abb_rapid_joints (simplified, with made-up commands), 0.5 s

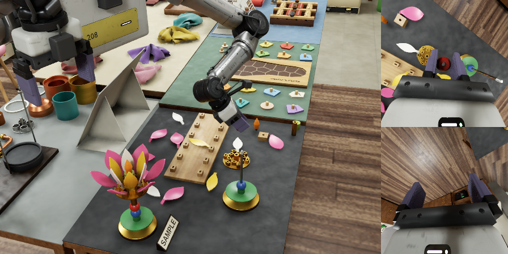R joints 111 64 -86 101 104 -111 39, 469 -390 650, 0 0 -100, 0 100 0, 94. L joints 44 46 -93 122 14 -103 -50, 374 255 200, 41 46 -79, 75 -66 1, 29. Torso joints 552. Base. Camera 1073 -701 975, -58 60 -55, 74 68 -5
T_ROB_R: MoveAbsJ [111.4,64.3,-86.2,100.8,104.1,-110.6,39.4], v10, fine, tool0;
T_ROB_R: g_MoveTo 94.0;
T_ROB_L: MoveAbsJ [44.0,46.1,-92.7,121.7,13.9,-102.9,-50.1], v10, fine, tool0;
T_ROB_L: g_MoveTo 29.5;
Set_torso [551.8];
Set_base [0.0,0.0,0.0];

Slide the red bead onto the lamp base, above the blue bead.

T_ROB_R: MoveAbsJ [111.3,64.3,-86.2,100.8,104.1,-110.6,39.5], v10, fine, tool0;
T_ROB_L: MoveAbsJ [53.8,34.8,-94.9,116.8,12.1,-99.1,-67.2], v300, fine, tool0;
T_ROB_L: g_MoveTo 22.8;
Set_base [-0.1,-0.2,0.0];
